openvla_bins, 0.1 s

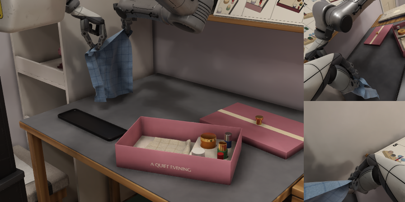R -97 -279 1580, -7 75 66, -27 -65 71, 0, tips 17 43 135, 26 54 135, 8 52 136, -11 46 60. L -204 -197 1439, 4 93 38, -96 14 -25, 0, tips 18 -45 133, 26 -59 135, 6 -58 134, -11 -46 60. Base. Camera 595, -3 -93 -37

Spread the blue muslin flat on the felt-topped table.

128 128 128 128 128 128 0 128 128 128 128 128 128 128 128 128 128 128 128 128 128 128 128 128 128 0 128 128 128 128 128 128 128 128 128 128 128 128 128 128 128
